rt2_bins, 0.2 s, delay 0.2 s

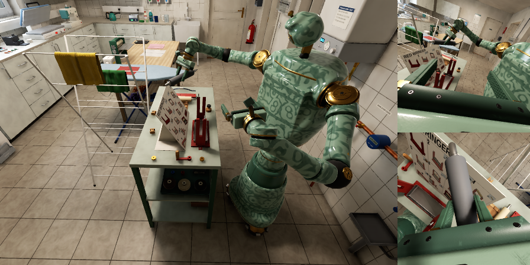R 481 -491 332, 45 9 -89, 47 -87 16, 43. L 439 102 456, -21 -98 -7, -97 20 9, 110. Base. Camera 832 616 834, -31 -70 -64, -92 39 2

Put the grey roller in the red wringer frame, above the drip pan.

0 124 166 120 122 119 163 178 128 128 128 128 128 128 0 128 128 128
